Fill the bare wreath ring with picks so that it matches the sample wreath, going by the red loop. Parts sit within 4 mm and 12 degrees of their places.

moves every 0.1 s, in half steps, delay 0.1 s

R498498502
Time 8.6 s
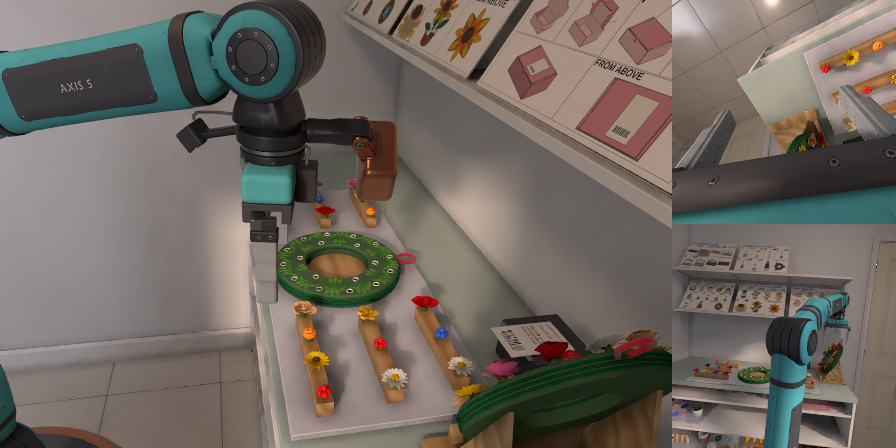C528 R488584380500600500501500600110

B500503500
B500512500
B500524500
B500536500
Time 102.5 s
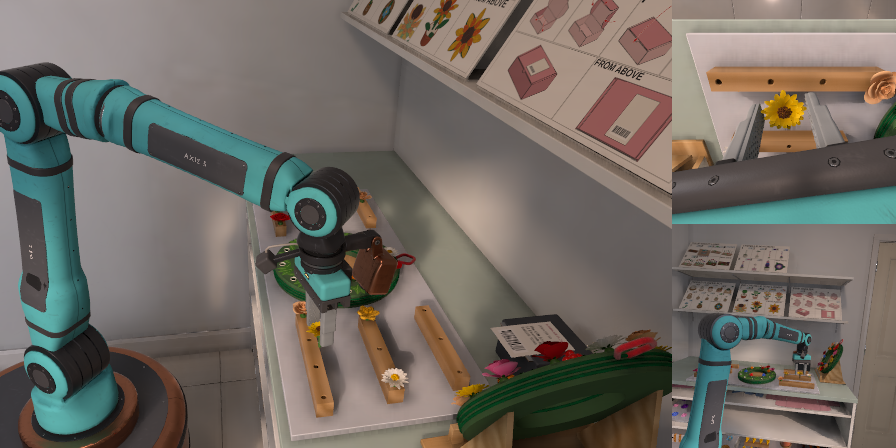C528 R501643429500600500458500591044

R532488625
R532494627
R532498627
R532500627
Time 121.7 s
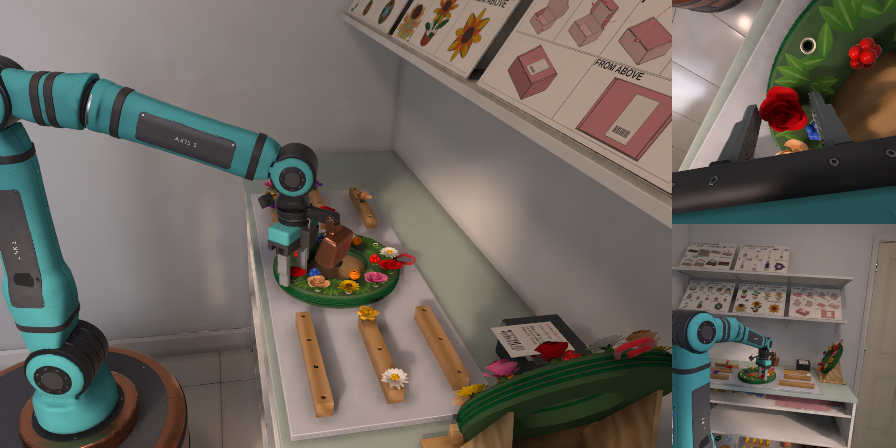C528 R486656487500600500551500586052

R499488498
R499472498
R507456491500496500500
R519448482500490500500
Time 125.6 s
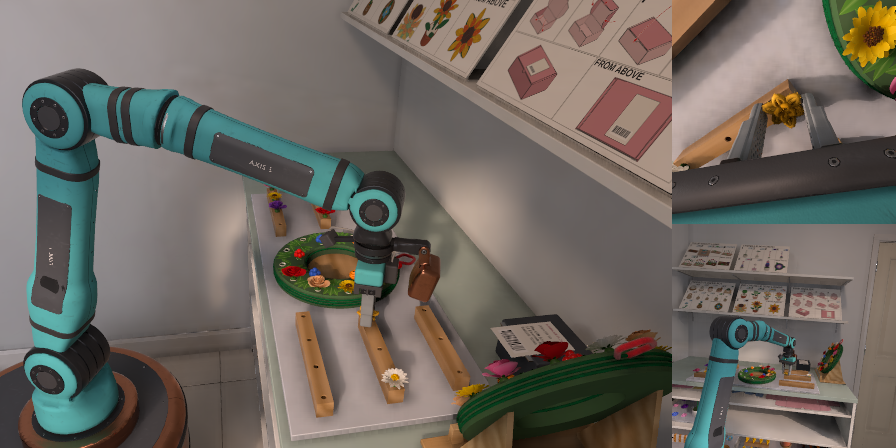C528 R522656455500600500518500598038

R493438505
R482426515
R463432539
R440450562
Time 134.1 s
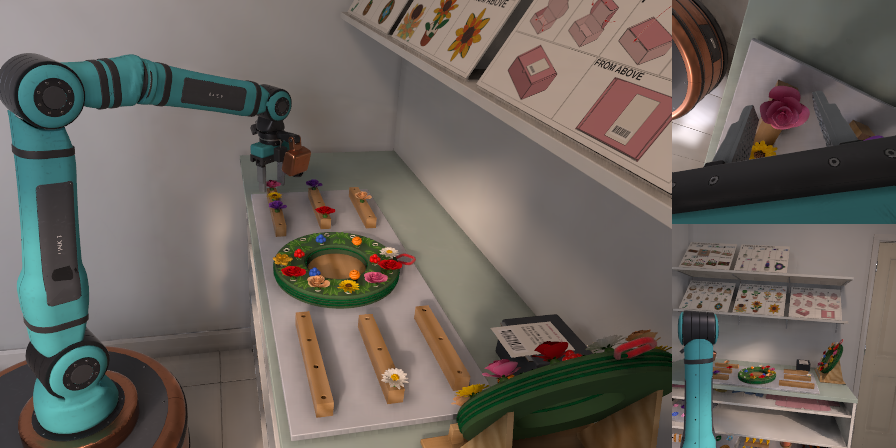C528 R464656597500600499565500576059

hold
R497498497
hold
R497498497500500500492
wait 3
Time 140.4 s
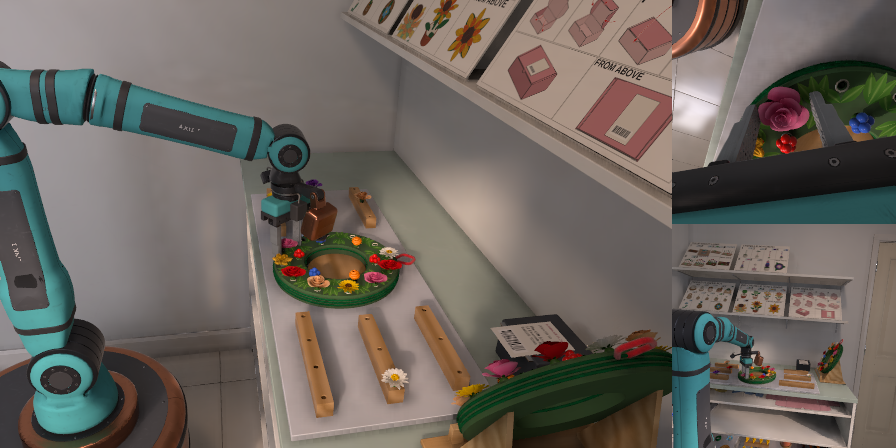C528 R480656515500600500565500576053

R500488500
R500468500
R505452488500494500500
R513446466500484500500
R530456436500474500505
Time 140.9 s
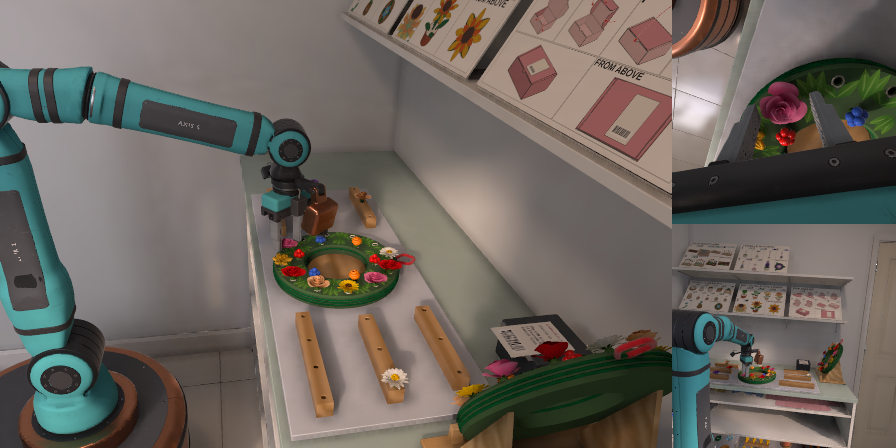C528 R481652515500600500564500577053

R542472408500470500500
R552488391500468500500
R555496382500470500500
R557498379500468500500
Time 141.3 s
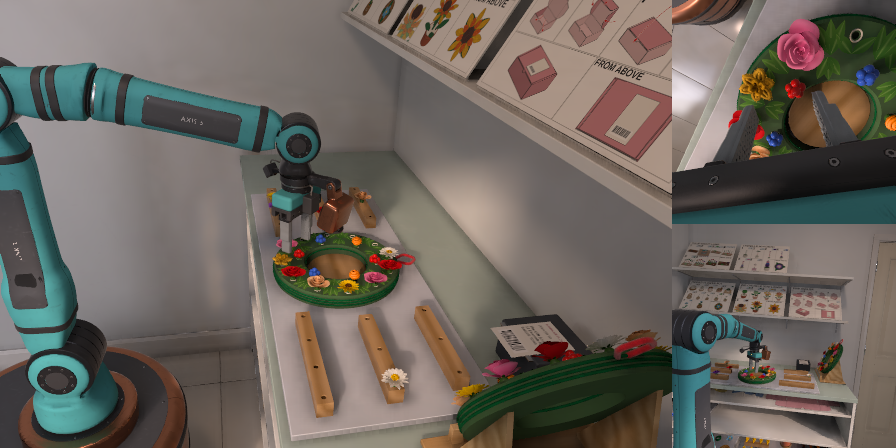C528 R488646501500600500550500587058

R557498379499468498500
R557500379497468499500
R556498381497468499500
R557500381497468499500
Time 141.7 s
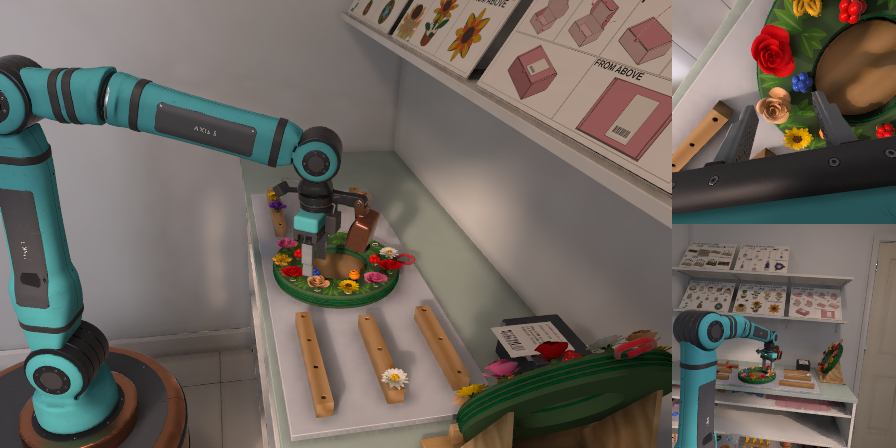C528 R498646480500600501532499595058

R557498380499468498500
R557498380498470500500
R558498380498470500500
R557500382498468500500
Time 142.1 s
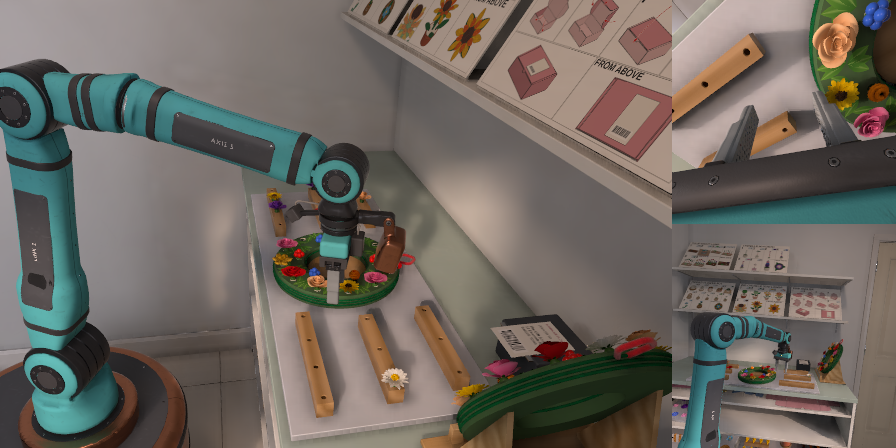C528 R508646459500600501513499599058

R558500381500468498500
R556498382498468498500
R556498381498468500500
R552498389498468500500
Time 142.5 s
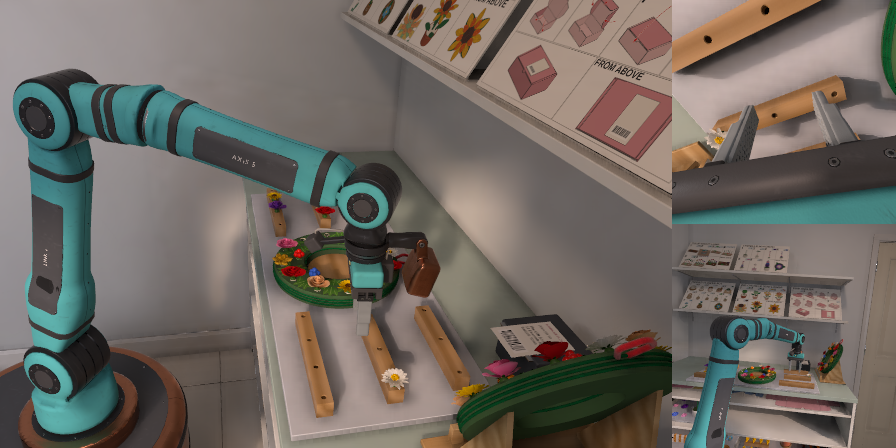C528 R519647437500600501493499600058

R546500401500468500500
R538500421498472500500
R529502443498476500500
R518502463498482499500
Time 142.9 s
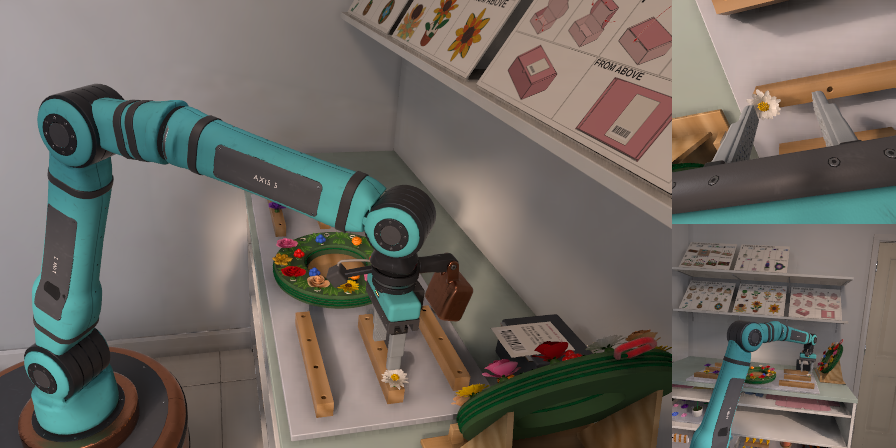C528 R528647419500600501474499597058

R508500481
hold
hold
hold
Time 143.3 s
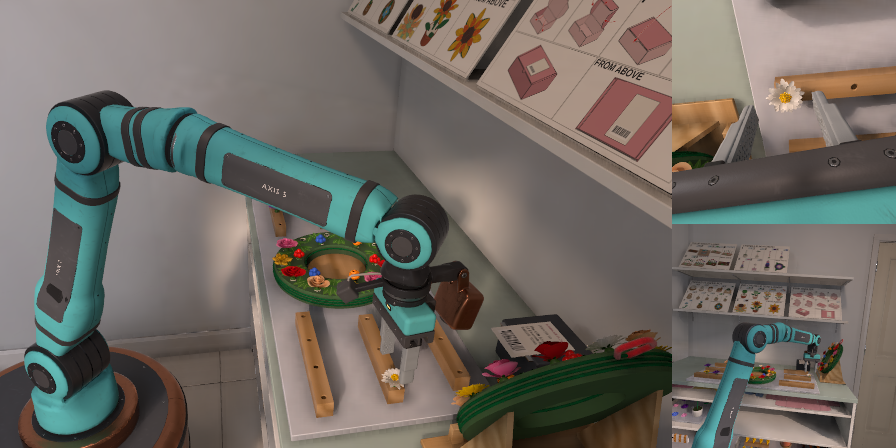C528 R530647414500600500466500594058

hold
hold
R499498504
hold
R499496504
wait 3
R499512504
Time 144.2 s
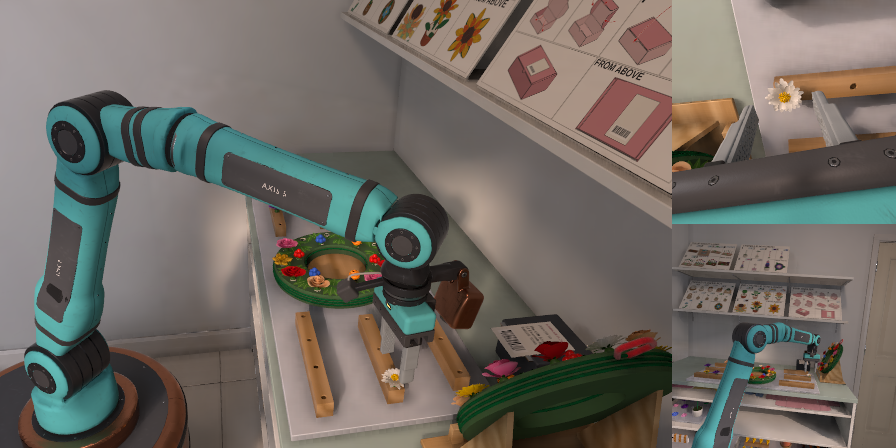C528 R531647414500600500466500594058

R499528502
R499538502
R497536501
R497526503
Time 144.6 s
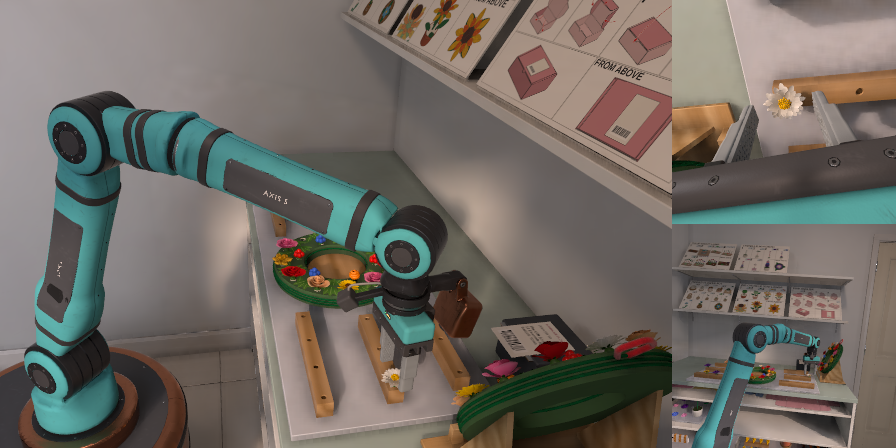C528 R531652414500600500466500594058

R497516501
R499508502
R499502502500500500479
hold
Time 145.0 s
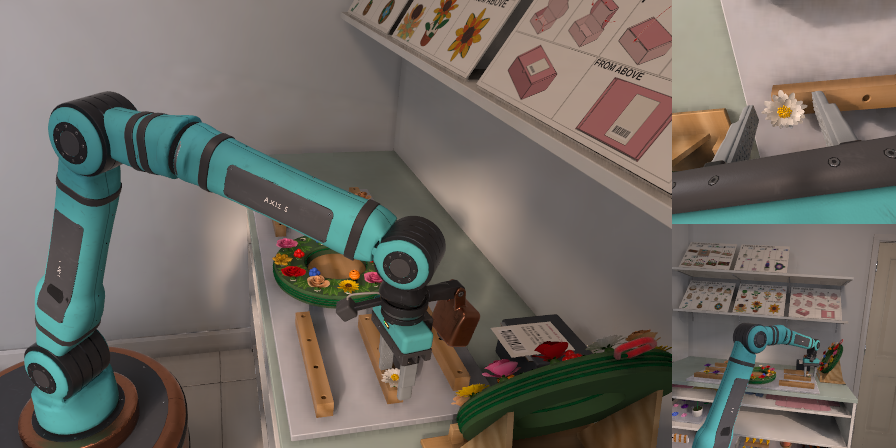C528 R531656414500600500466500594058

R497498501
R497498501
hold
hold
R499498502500500500490
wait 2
R497478501
R497456503
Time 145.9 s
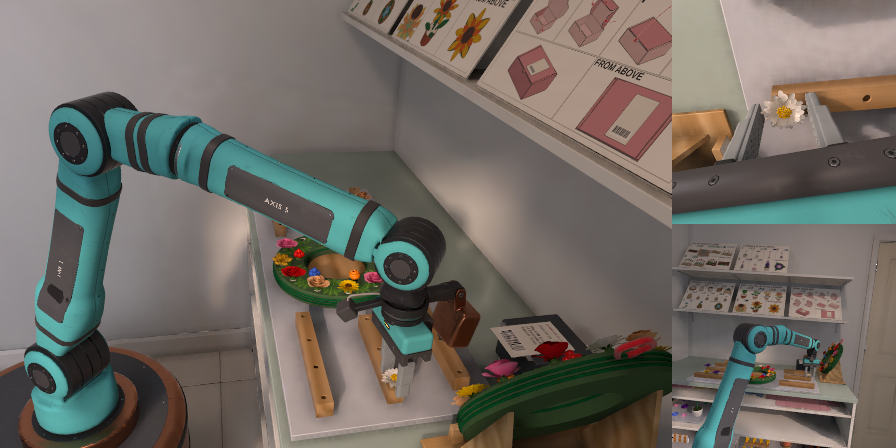C528 R531656414500600500466500594045

R493430514
R487422531
R474434567
R463454599
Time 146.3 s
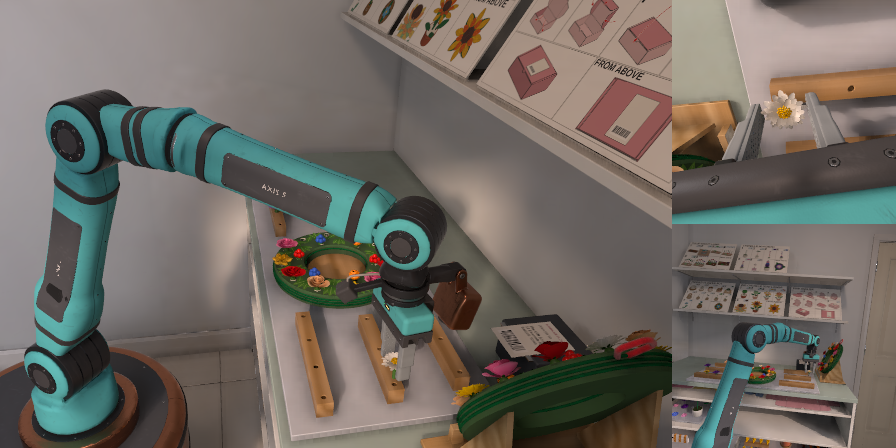C528 R530647416500600500467500594045

R454478622
R452488629
R450496629
R450496629
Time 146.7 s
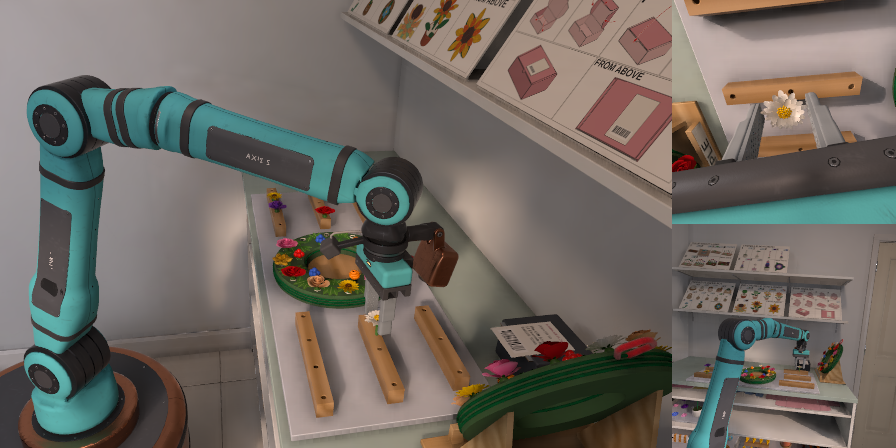C528 R523641435500600499466501594045

R450496629
R451496631
R451498631
R452498629
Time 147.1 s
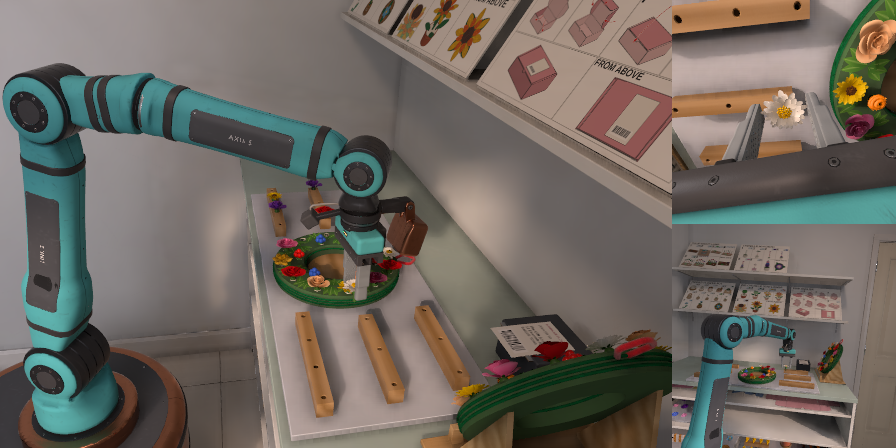C528 R514641458500600499466501594045

R450498629
R450498629
R450498629
R452498629
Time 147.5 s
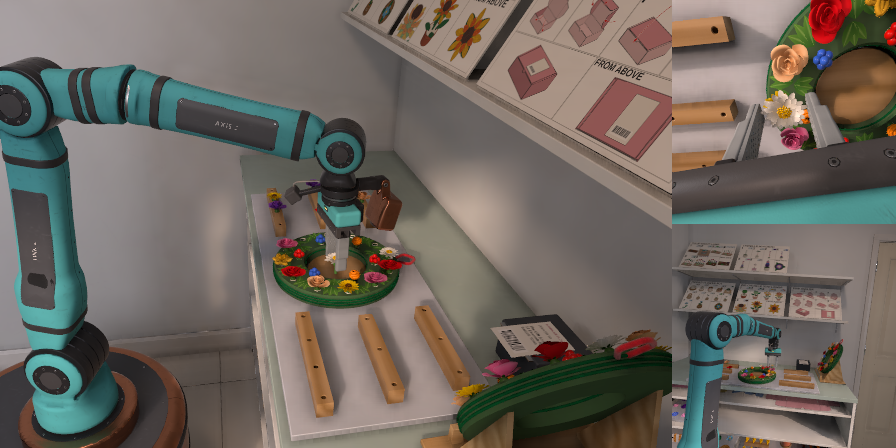C528 R506641481500600499466501594045

R452496629
R452498629
R452500629
R453504626
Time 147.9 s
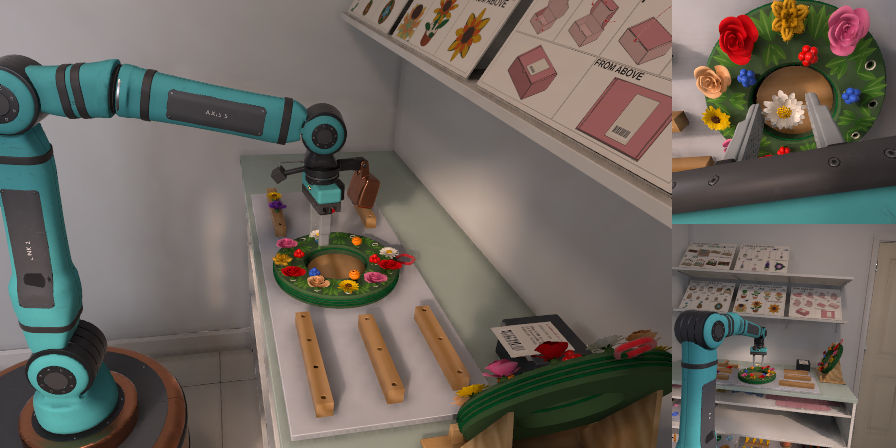C528 R497641504500600499466501594045

R458516610
R466528590
R477538558
R487540531
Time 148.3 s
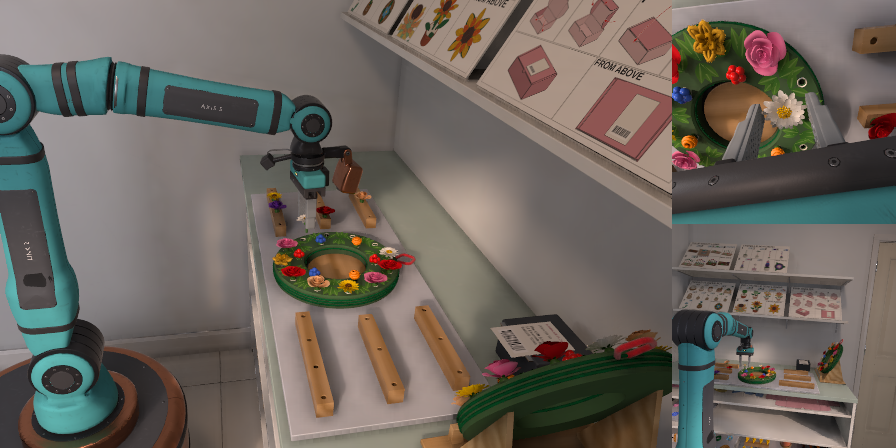C528 R490644524500600499466501594045

R494526511
R497512503
hold
hold
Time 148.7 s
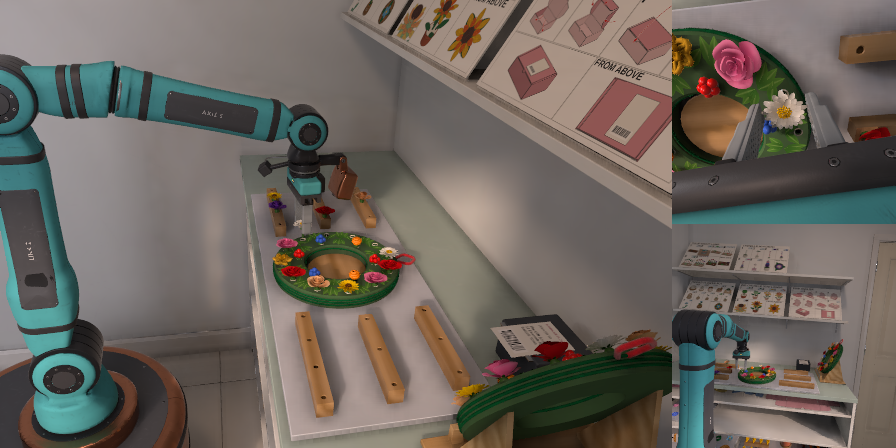C528 R488649528500600500466500594045

hold
hold
hold
R499498496
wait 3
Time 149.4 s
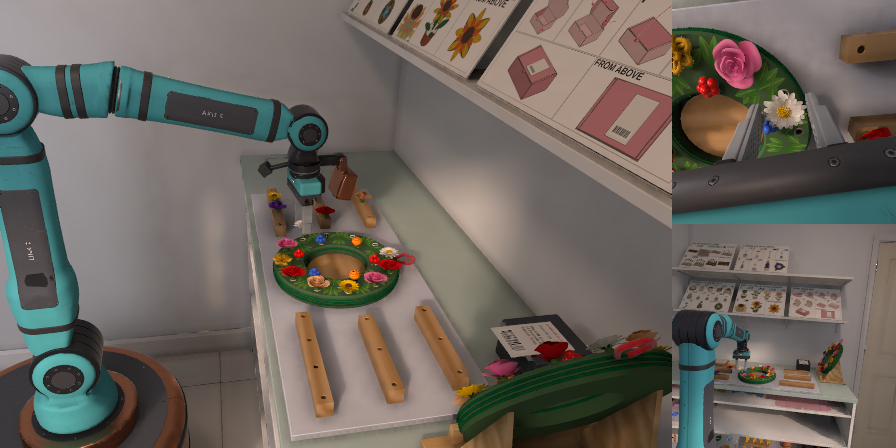C528 R489649528500600500466500594045

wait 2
R496502499
R496506499
R496510499
R498510499
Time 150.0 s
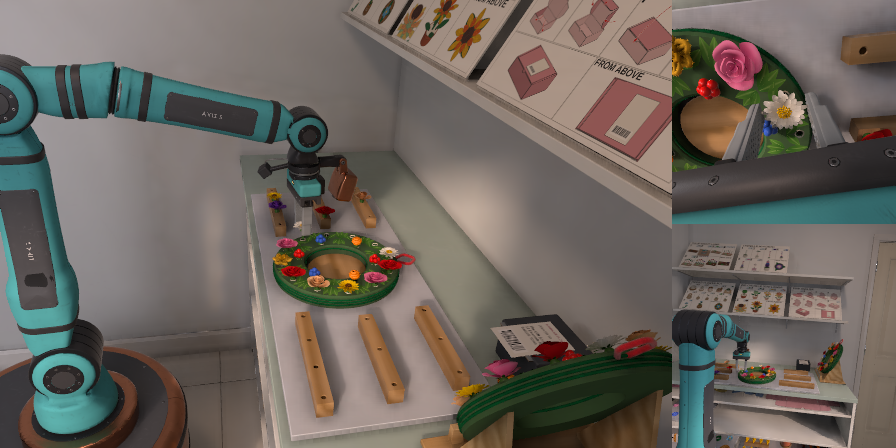C528 R488650528500600500466500594045

R498512499
R498512499
R496512499
R498512499
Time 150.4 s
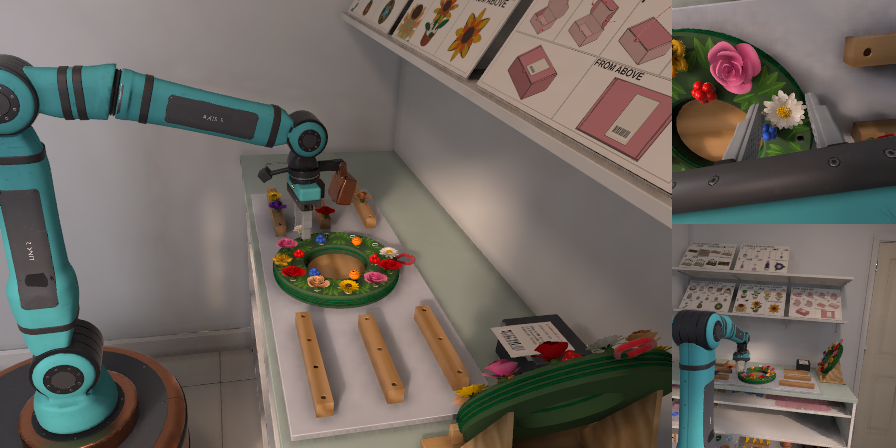C528 R488653528500600500466500594045

R498512499
R498512499
R498510499
R498508499
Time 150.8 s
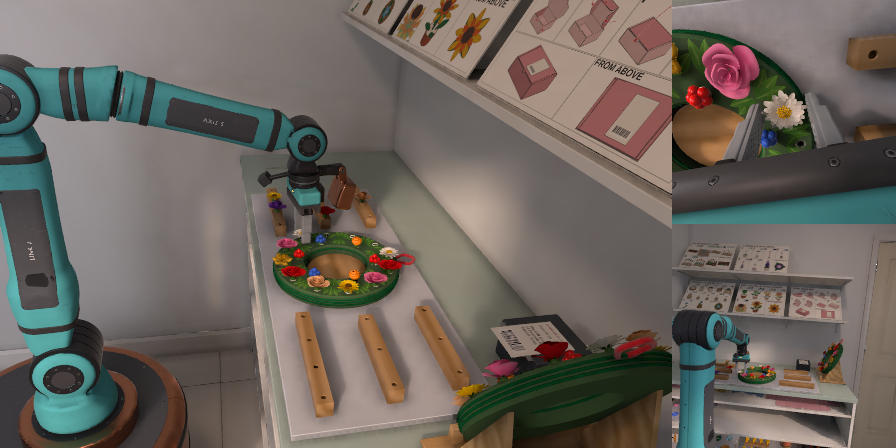C528 R488655528500600500466500594045

hold
hold
R498500499500500500510
R498500499500500500508
